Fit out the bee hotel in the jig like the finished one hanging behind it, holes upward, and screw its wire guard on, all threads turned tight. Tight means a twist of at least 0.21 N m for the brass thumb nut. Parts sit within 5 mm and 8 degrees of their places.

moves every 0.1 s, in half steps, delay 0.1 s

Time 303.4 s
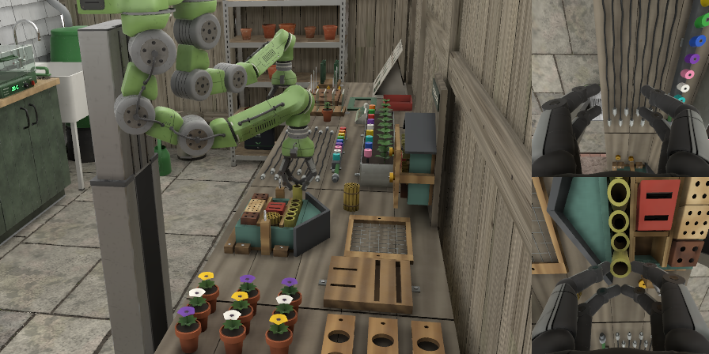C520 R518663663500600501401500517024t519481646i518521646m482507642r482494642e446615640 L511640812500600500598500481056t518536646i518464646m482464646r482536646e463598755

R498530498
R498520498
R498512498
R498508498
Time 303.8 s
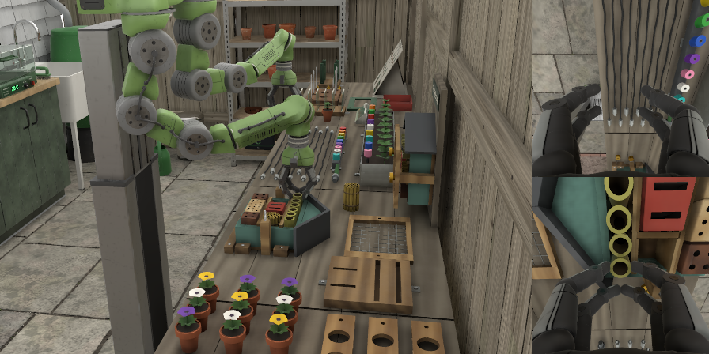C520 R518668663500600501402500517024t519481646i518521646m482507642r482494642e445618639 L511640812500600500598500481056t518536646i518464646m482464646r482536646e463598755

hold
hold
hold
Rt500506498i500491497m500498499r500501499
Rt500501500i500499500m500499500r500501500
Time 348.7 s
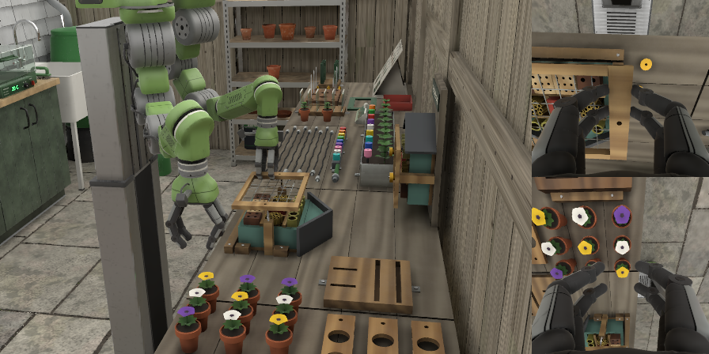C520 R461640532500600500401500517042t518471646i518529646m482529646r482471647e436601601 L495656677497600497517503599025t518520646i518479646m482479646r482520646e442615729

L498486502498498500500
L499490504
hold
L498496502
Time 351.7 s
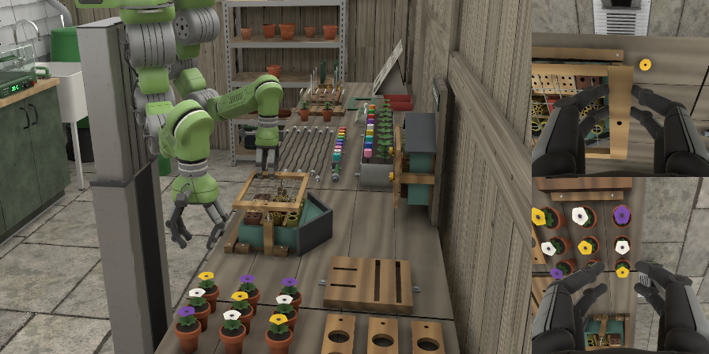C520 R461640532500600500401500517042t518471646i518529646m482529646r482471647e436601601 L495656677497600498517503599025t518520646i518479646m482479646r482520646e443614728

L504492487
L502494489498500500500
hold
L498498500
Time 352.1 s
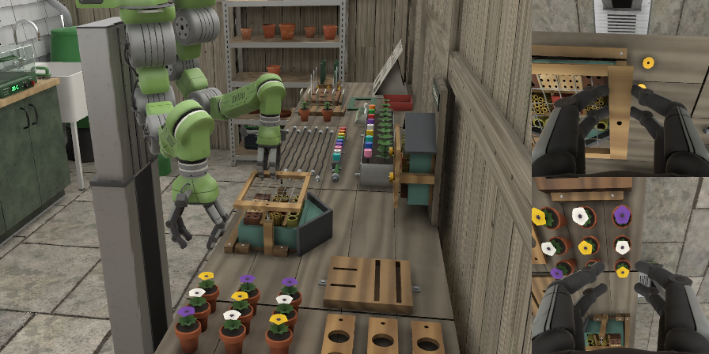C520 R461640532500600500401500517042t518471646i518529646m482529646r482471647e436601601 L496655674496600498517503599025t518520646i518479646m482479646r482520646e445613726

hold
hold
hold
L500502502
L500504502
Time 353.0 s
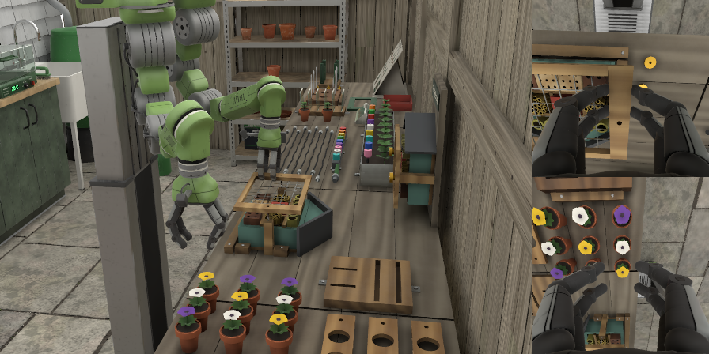C520 R461640532500600500401500517042t518471646i518529646m482529646r482471647e436601601 L496657674496600498517503599025t518520646i518479646m482479646r482520646e445615726

L498508502
L498510502
L498508502
L498508502
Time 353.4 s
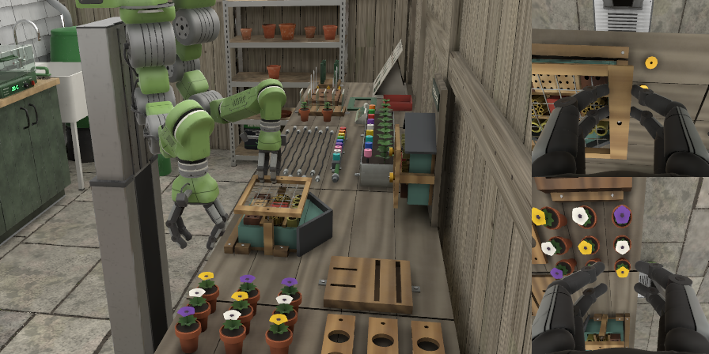C520 R461640532500600500401500517042t518471646i518529646m482529646r482471647e436601601 L496659674496600498517503599025t518520646i518479646m482479646r482520646e445616726

L498508502
L498510502
L498510502
L498508502
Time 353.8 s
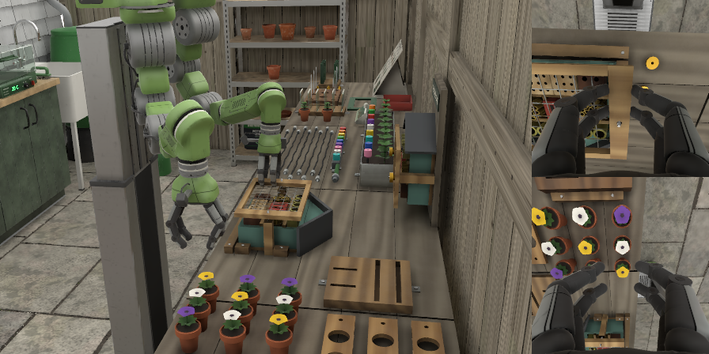C520 R461640532500600500401500517042t518471646i518529646m482529646r482471647e436601601 L496662674496600498517503599025t518520646i518479646m482479646r482520646e445617726

L498508502
L498510502
L498508502
L496508503
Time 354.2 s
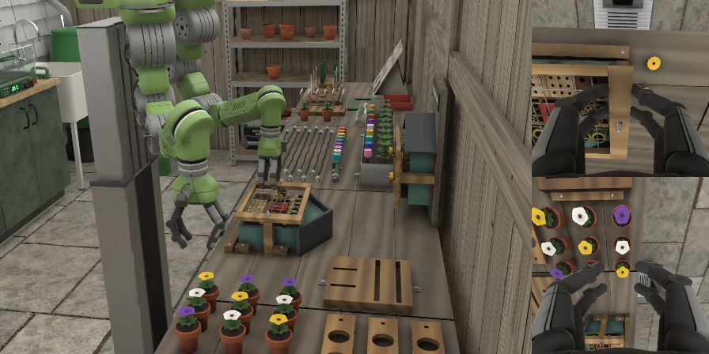C520 R461640532500600500401500517042t518471646i518529646m482529646r482471647e436601601 L497664674496600498517503599025t518520646i518479646m482479646r482520646e445618727

hold
Lr500470488
hold
hold
L498498502
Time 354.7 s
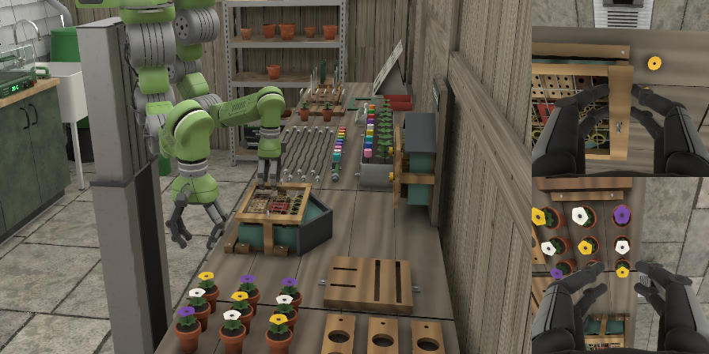C520 R461640532500600500401500517042t518471646i518529646m482529646r482471647e436601601 L496664674496600498517503599025t518520646i518479646m482479646r482520646e444619727

L498498502498500500500
L498500502
hold
L498498502
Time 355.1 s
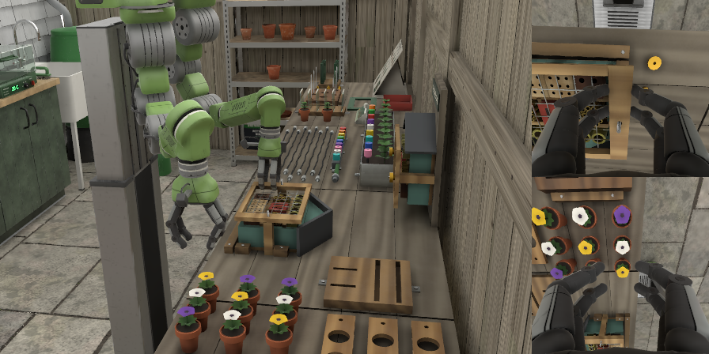C520 R461640532500600500401500517042t518471646i518529646m482529646r482471647e436601601 L496664674496600497517503599025t518520646i518479646m482479646r482520646e444619727

hold
Lr500469486
hold
L498500502500500500500t500483493i500527487m500523491r500478491
L498502502t500495498i500508497m500507498r500493498
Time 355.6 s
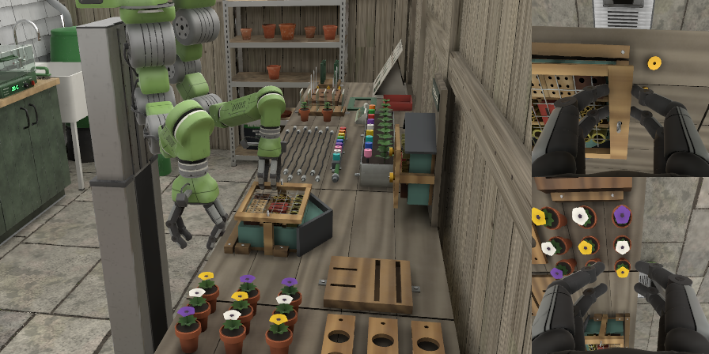C520 R461640532500600500401500517042t518471646i518529646m482529646r482471647e436601601 L497664674496600498517503599026t518520646i518478646m482478646r482521646e445619727

L498504502t500501500i500499500m500499500r500501500
Lt500501500i500499500m500499500r500501500
Lt500502500i500499500m500499500r500501500
Lt500502500i500499500m500498500r500502500
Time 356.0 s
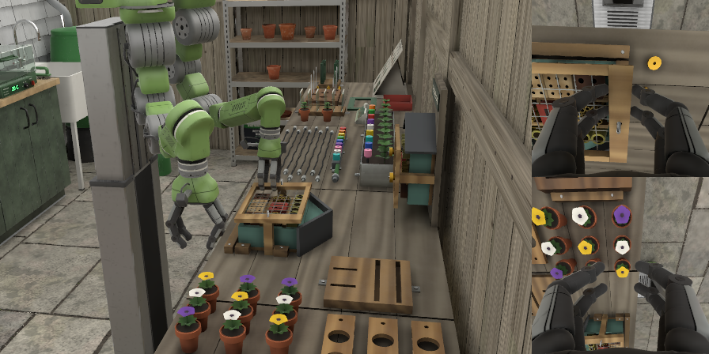C520 R461640532500600500401500517042t518471646i518529646m482529646r482471647e436601601 L497664674496600498517503599031t518523646i518476646m482476646r482523646e444619727

Lt500506500i500494500m500494500r500507500
Lt500506500i500493500m500491500r500508500
Lt500505500i500493500m500491501r500506500
Li500495500m500493501
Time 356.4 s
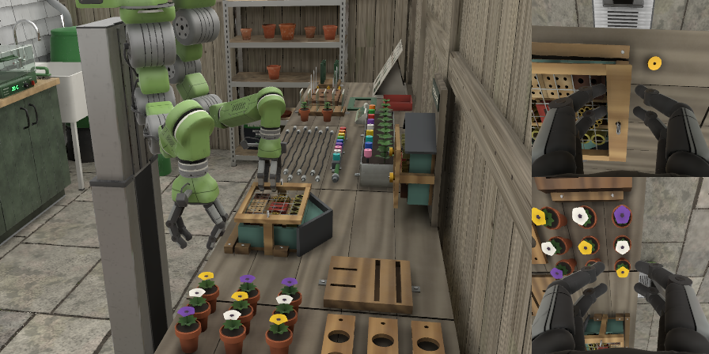C520 R461640532500600500401500517042t518471646i518529646m482529646r482471647e436601601 L496664674496600497517503599043t518529646i518470646m482470646r482530647e444619727

Li500496501m500495501
hold
hold
hold
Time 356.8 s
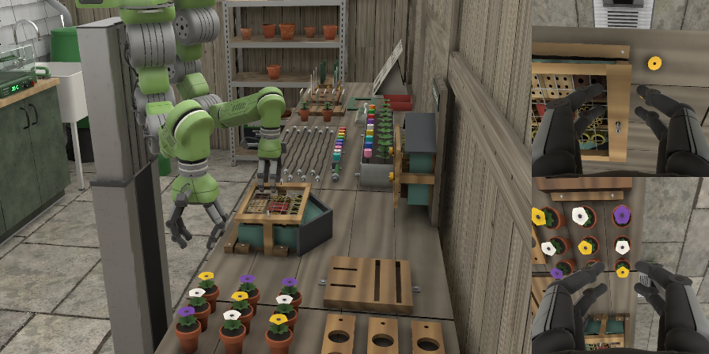C520 R461640532500600500401500517042t518471646i518529646m482529646r482471647e436601601 L497664674496600497517503599047t518530646i518467647m482466647r482531647e444619727

Lm500499500
Lm500500501
Li500499500
L496500503i500501500m500501500
Lm500501500
Lm500502500
L498502502
hold
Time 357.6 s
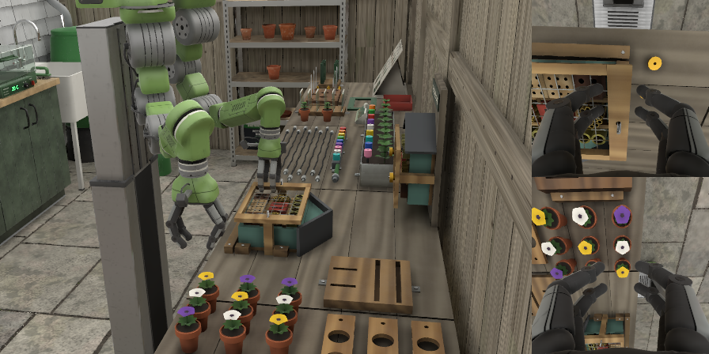C520 R461640532500600500401500517042t518471646i518529646m482529646r482471647e436601601 L496664673496600497517503599046t518530646i518468647m482467647r482531647e444619727

L498492502
L498476502m500502500
L506454509500506500500
L516432521502516500500i500501500
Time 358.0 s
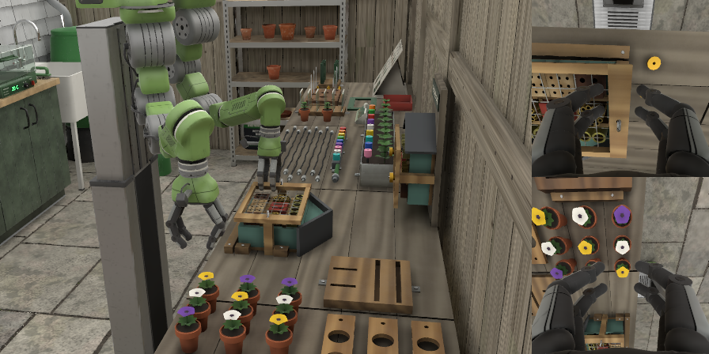C520 R461640532500600500401500517042t518471646i518529646m482529646r482471647e436601601 L497659674496600497518503598046t518530646i518468647m482469647r482531647e445617727

L535436542502528500500
L554462565502538498500
L562484584502544498500
L559496592502548498500
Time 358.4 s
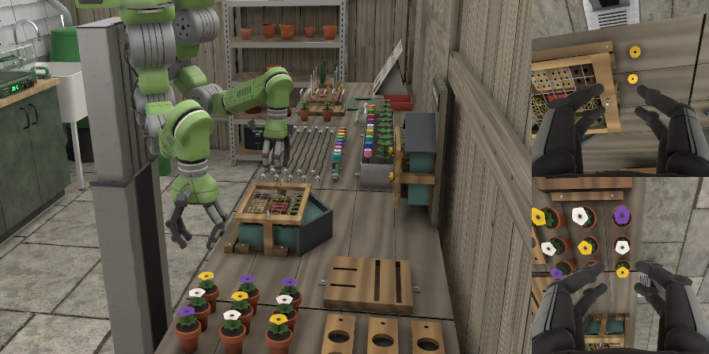C520 R461640532500600500401500517042t518471646i518529646m482529646r482471647e436601601 L507650686497600499543502590045t518530646i518469647m482469647r482531647e447608727

L552500598500552498500
L545502601501550496500
L536514597501546496500
L527534586501540496500
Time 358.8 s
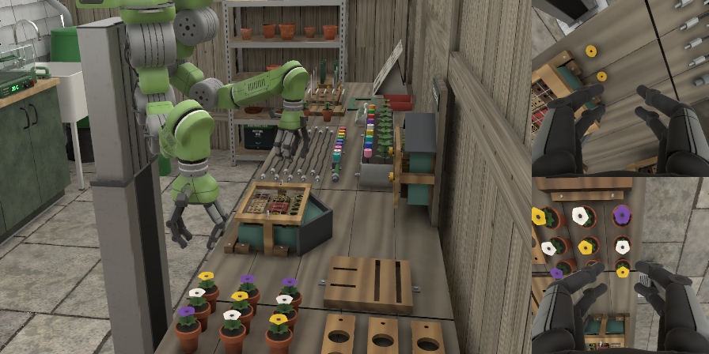C520 R461640532500600500401500517042t518471646i518529646m482529646r482471647e436601601 L517651704498600500569502572045t518530646i518469647m482469647r482531647e447606728

L518544562502528498500
L509540533502516498500
L502526512
hold
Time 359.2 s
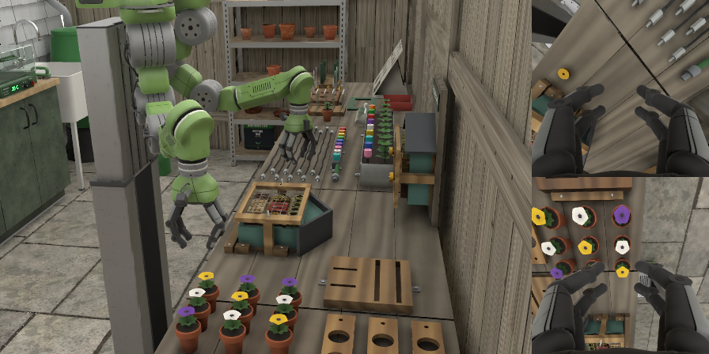C520 R461640532500600500401500517042t518471646i518529646m482529646r482471647e436601601 L520659715499600500581501558045t518530646i518469647m482469647r482531647e446609729

L498502500
hold
hold
B497497500
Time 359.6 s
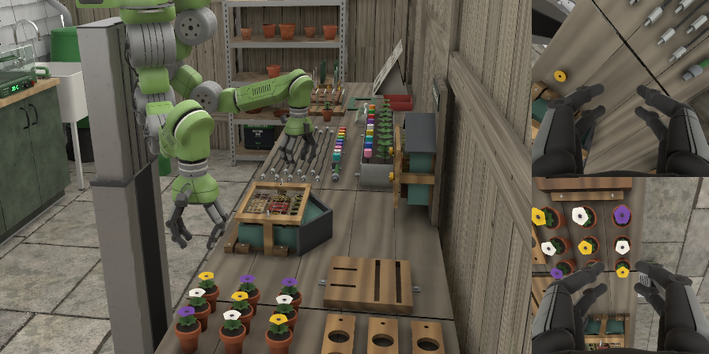C520 R461640532500600500401500517042t518471646i518529646m482529646r482471647e436601601 L520660715499600500581500558045t518530646i518469647m482469647r482531647e446609729

B488489500
L496498501500502500500 B476479499
B466470499
B459464498
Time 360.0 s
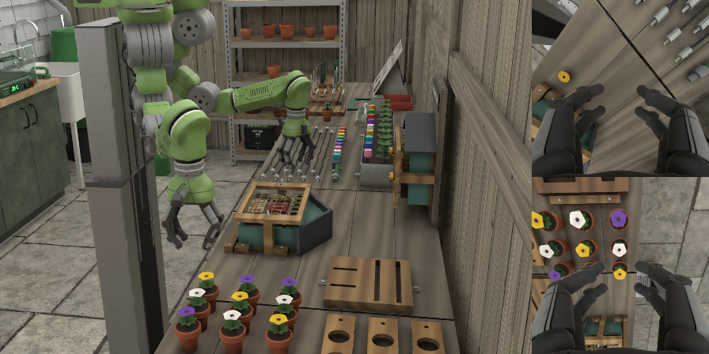C520 R455639529499600499401499517042t518471646i518529646m482529646r482471647e425601595 L514660711498600500582501557045t518530646i518469647m482469647r482531647e435609723

B457461498
B460463498
B466470499
B476479499
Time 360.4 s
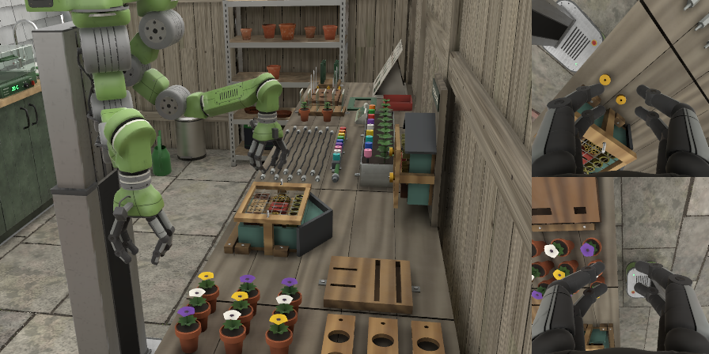C520 R428640512501600501402501518042t518471646i518529646m482529646r482471647e405601582 L489659695500600501582499557045t518530646i518469647m482469647r482531647e417609710

B488489500
hold
hold
hold
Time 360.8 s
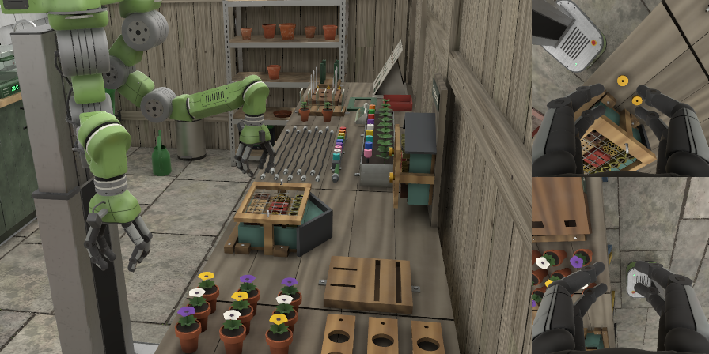C520 R426639511500600500402500517042t518471646i518529646m482529646r482471647e402601581 L487659694499600500582500557045t518530646i518469647m482469647r482531647e413609708

hold
L491496496
hold
hold
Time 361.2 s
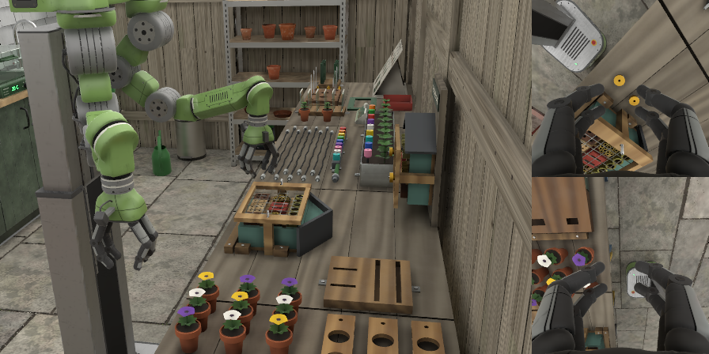C520 R426640511500600500402500517042t518471646i518529646m482529646r482471647e402601580 L487660694499600500582500557045t518530646i518469647m482469647r482531647e413609708

hold
hold
L503502505t500497501i500504500m500504500r500497500
R498498502 L505508503t500496501i500505500m500505500r500495500
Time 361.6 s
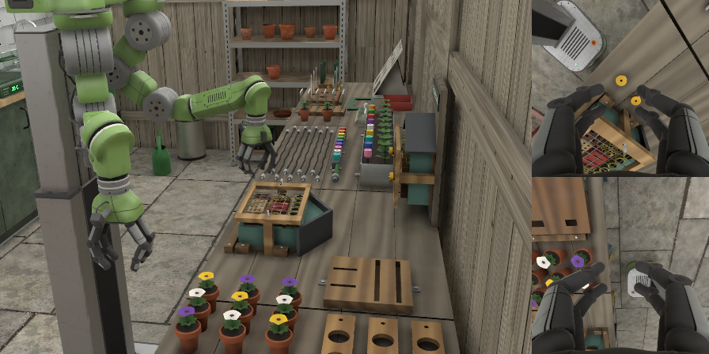C520 R426640511500600500402500517042t518471646i518529646m482529646r482471647e402601580 L487660694499600500582501557044t518529646i518470647m482470647r482530647e413609708

L502532502t500496500i500505500r500495500
L500560500500500498500t500496499i500505499m500506499r500495499
L498574500t500491498i500512497m500513497r500488497
L500572502t500499500i500501500m500500499r500499500
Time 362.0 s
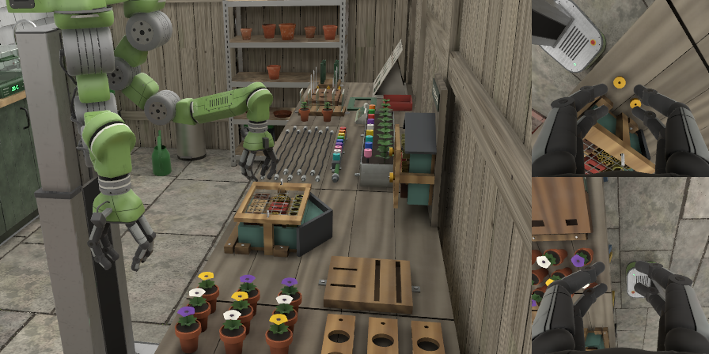C520 R426640511500600500402500517042t518471646i518529646m482529646r482471647e402601580 L488669694499600500582500557033t518524646i518476646m482476646r482525646e413614708

L501556504498500498500t500502501i500497501m500496501
L498534502t500504501
L496514503
Lm500499500
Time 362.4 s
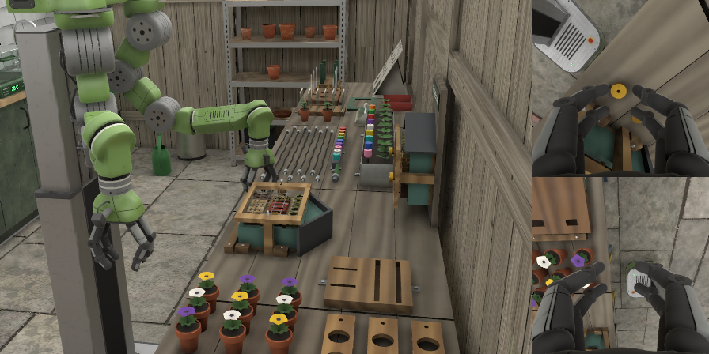C520 R426640511500600500402500517042t518471646i518529646m482529646r482471647e402601580 L488679694499600500582501557033t518524647i518476647m482475647r482524646e413617708

hold
hold
L498506500
L498516500
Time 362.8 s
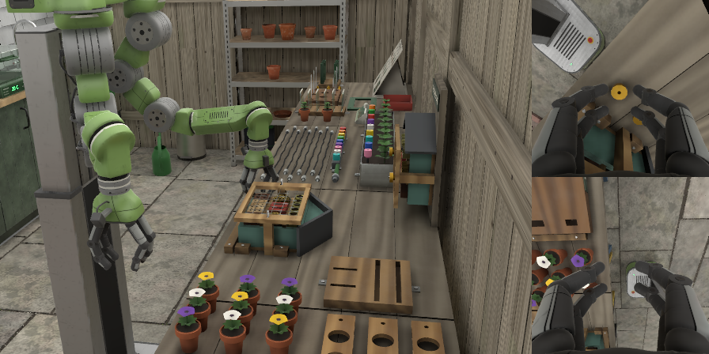C520 R426640511500600500402500518042t518471646i518529646m482529646r482471647e402601580 L488679694500600500582500557034t518525647i518475647m482475647r482524646e412617708

L498528500500498498500
L498532500
L496528501
L496520501
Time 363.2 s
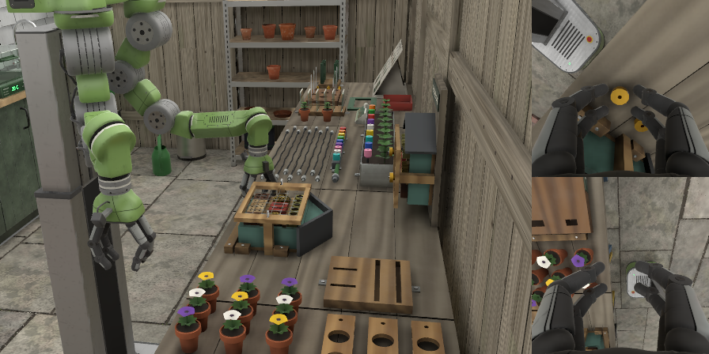C520 R426640511500600500402500517042t518471646i518529646m482529646r482471647e402601580 L488685693500600500582500558034t518525647i518475647m482475647r482524646e412619708

L498510500
hold
hold
Lt500497500i500503500m500503500r500498500
Lt500495500i500505500m500505500r500496500
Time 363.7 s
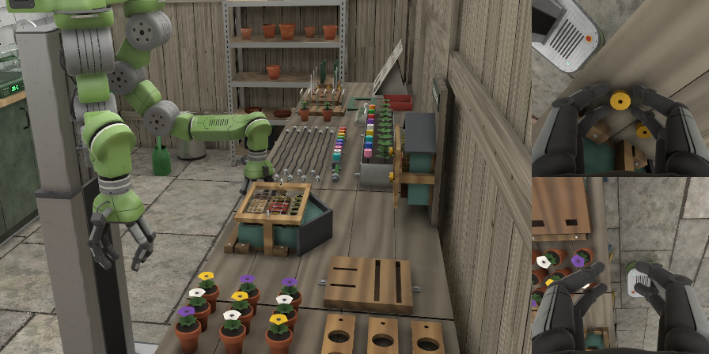C520 R426640511500600500402500517042t518471646i518529646m482529646r482471647e402601580 L488688693501600499582500558032t518524647i518476647m482475647r482524646e412620708

Lt500495500i500505500m500505500r500496500
Lt500495500i500505500m500505500r500496500
Lt500495500i500505500m500505500r500496500
L498500502t500495500i500505500m500505500r500496500
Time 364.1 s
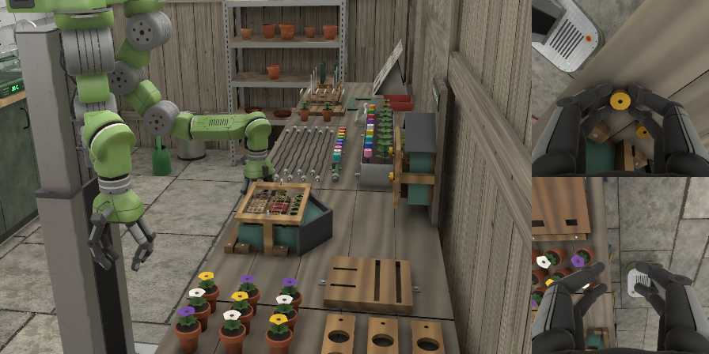C520 R426640511500600500402500517042t518471646i518529646m482529646r482471647e402601580 L488687693501600499582500558018t518516647i518483647m482482647r482519646e412620708

Lt500495500i500505500m500505500r500496500
Lt500495500i500505500m500505500r500496500
Lt500495500i500505500m500505500r500496500
Lt500495500i500505500m500505500r500496500
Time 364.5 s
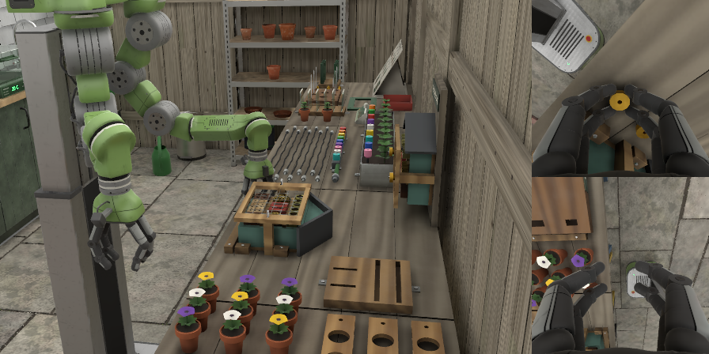C520 R426640511500600500402500517042t518471646i518529646m482529646r482471647e402601580 L488688693501600499582500558007t518511647i518488647m482487647r482515646e412620708

Lt500495500i500505500m500505500r500496500
Lt500494500i500506500m500506500r500496501
Li500506499m500506499r500496500
Li500505499m500506499r500495500
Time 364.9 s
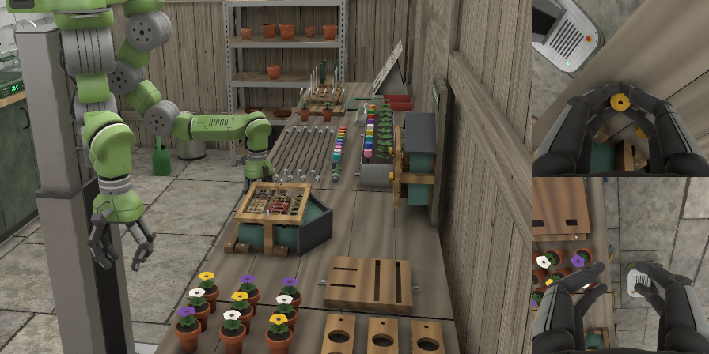C520 R426640511500600500402500517042t518471646i518529646m482529646r482471647e402601580 L488687693501600499582500558000t519507648i518492647m482491648r482511647e412620708

Lr500493499
Lt500496498m500504498r500497498
Lt500493496i500509496m500509496r500493496
Lt500489495i500514493m500514493r500488494
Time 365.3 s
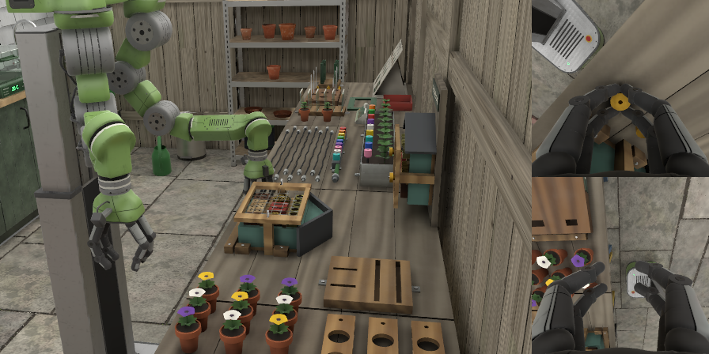C520 R426640511500600500402500517042t518471646i518529646m482529646r482471647e402601580 L488688693501600499582500558000t519506647i518492647m482492647r482509647e412620708

L498496502i500515493m500514493r500487494
L498484502m500513494r500488495
L498466502i500512495
L498438502
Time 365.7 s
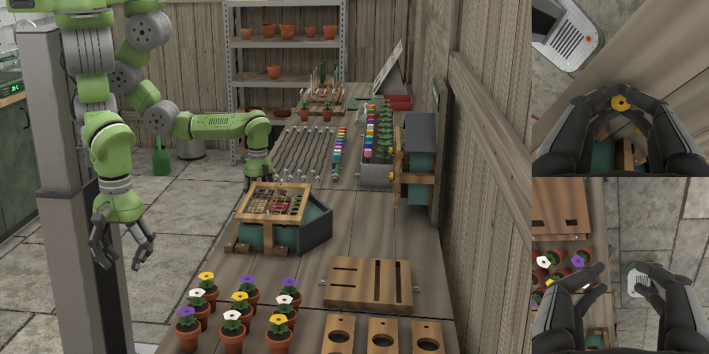C520 R426640511500600500402500517042t518471646i518529646m482529646r482471647e402601580 L488684693501600499582500558000t520502646i518495646m482494646r482508646e412619709

L498410502
L498396500
L499392496
L501400475
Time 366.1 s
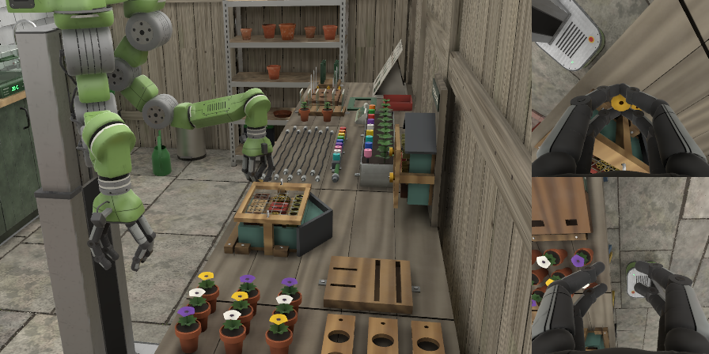C520 R426640511500600500402500518042t518471646i518529646m482529646r482471647e402601580 L488661692501600499582499558000t520502646i518495646m482495646r482508646e412612708

L504418448
L506450419e535474483
L511480400e542488475
L513494391e544496467
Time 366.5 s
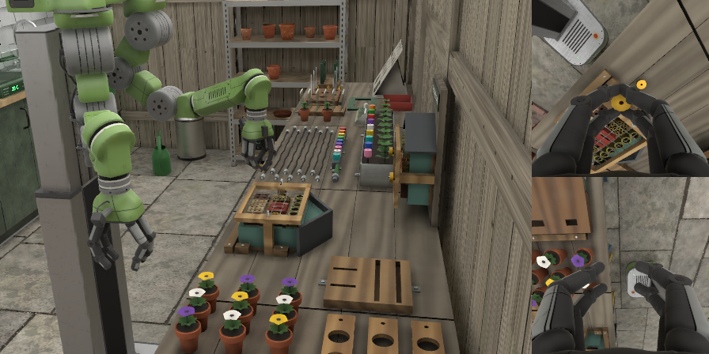C520 R426640511500600500402500517042t518471646i518529646m482529646r482471647e402601580 L490652674501600500582499558000t520502646i518495646m482495646r482508646e419607705

L511498392
L509498392
L509498392498498498500
L511498392
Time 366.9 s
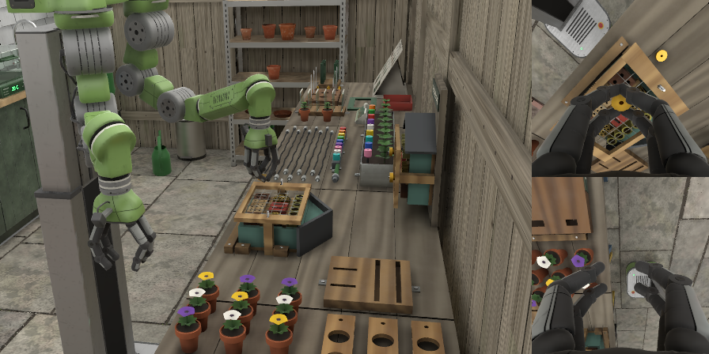C520 R426640511500600500402500517042t518471646i518529646m482529646r482471647e402601580 L492652650501600500581499558000t520502646i518495646m482495646r482508646e429607695

L511500390
L511500390
L511498392
L512498396
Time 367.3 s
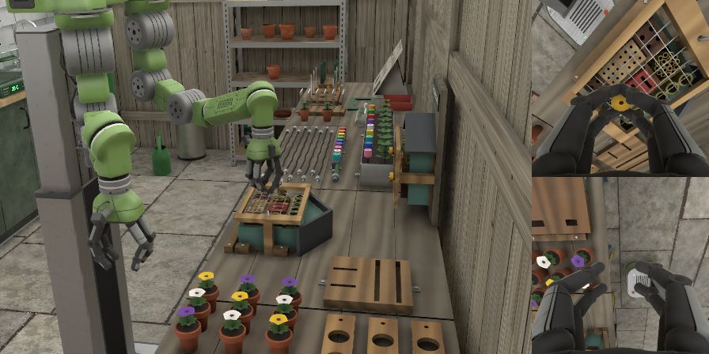C520 R426640511500600500402500517042t518471646i518529646m482529646r482471647e401601580 L495652626500600501581499558000t520502646i518495646m482495646r482508646e439604681

L510500406
L507502431
L504504458
L501504484
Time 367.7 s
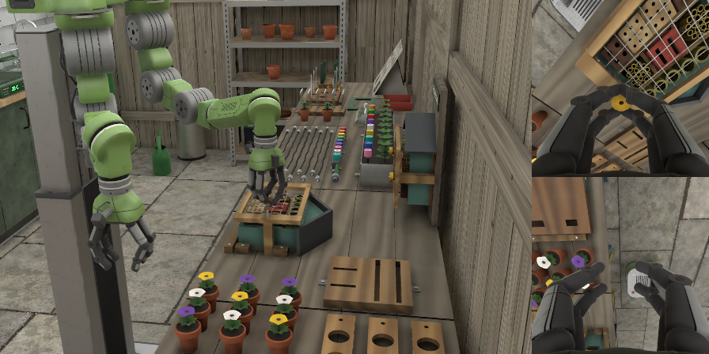C520 R426640511500600500402500517042t518471646i518529646m482529646r482471647e401601580 L496653613501600500581499558000t520502646i518495646m482495646r482508646e444601670

hold
hold
L500498502
hold
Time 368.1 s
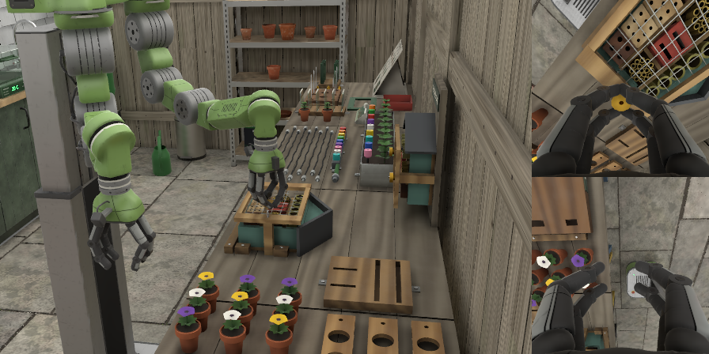C520 R426639511500600500402500517042t518471646i518529646m482529646r482471647e401601580 L496653613501600500581500558000t520502646i518495646m482495646r482508646e444601670

hold
L496504501
L494506501
L495508503
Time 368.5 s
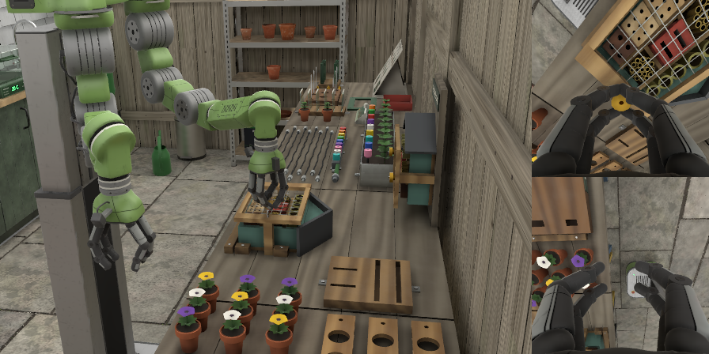C520 R426640511500600500402500517042t518471646i518529646m482529646r482471647e401601580 L496654612501600499581500558000t520502646i518495646m482495646r482508646e444602670

L496508503
L496508503
L498508502
L498508502
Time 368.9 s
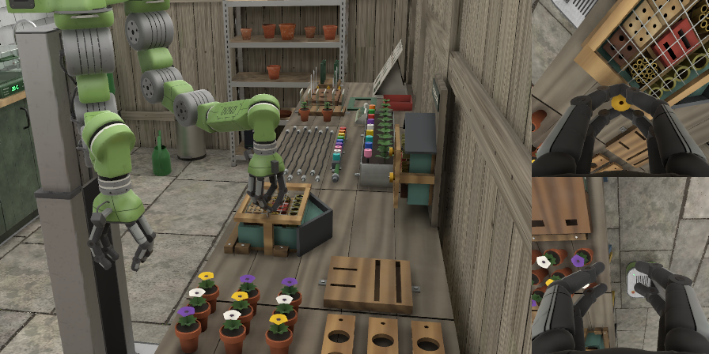C520 R426640511500600500402500517042t518471646i518529646m482529646r482471647e401601580 L496656613501600499581500558000t520502646i518495646m482495646r482508646e444603670

L498510502
L498498502
hold
hold
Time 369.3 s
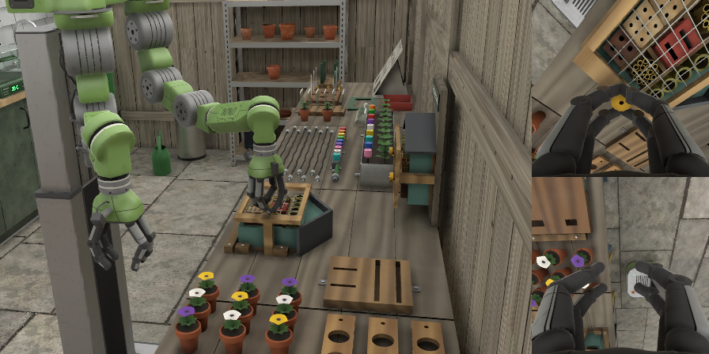C520 R426640511500600500402500517042t518471646i518529646m482529646r482471647e402601580 L496656613501600500581500558000t520502646i518495646m482495646r482509646e444603670

hold
hold
hold
L498498502
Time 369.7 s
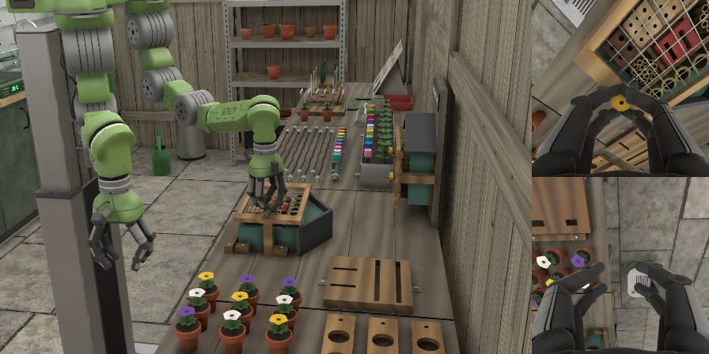C520 R426640511500600500402500517042t518471646i518529646m482529646r482471647e401601580 L496656613501600499581500558000t520502646i518495646m482495646r482509646e444603670

L498502502500502502500
L498504502
L498506502
L498506502
